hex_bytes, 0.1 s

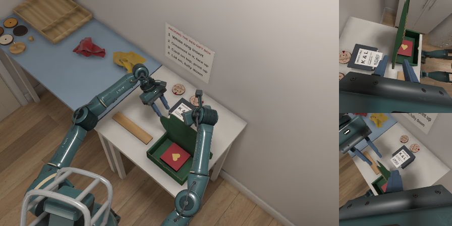R 109 1122 681, -22 81 55, 93 0 37, 0. L -4 1192 739, 46 78 -42, -66 -1 -75, 41. Base. Camera 2215, 2 85 52, 100 -2 0

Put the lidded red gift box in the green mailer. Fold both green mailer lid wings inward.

8047FC7FF800800800FFF800800800800800800A15800800800
